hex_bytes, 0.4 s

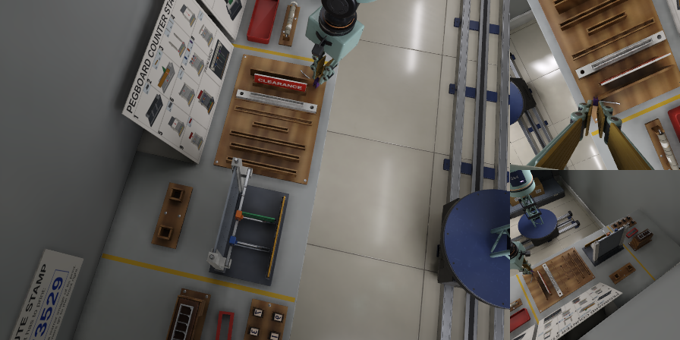R 202 1042 656, 0 100 0, -71 0 70, 12. Camera 1096, 0 95 32, 100 0 0

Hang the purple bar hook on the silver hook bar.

80A7FF5FC8017FF80EFFF
